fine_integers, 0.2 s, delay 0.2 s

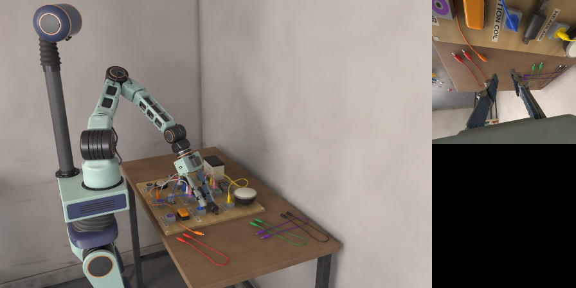R 395 -99 123, 24 -49 -84, 90 44 0, 34. Base. Camera -136 -1404 873, 38 86 -35, 91 -41 -1
39519,-9914,12304,13837,22341,-4100,3364,0,0,0

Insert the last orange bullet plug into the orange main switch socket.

35303,-12894,6375,14375,20197,-5639,3362,12,3,-1
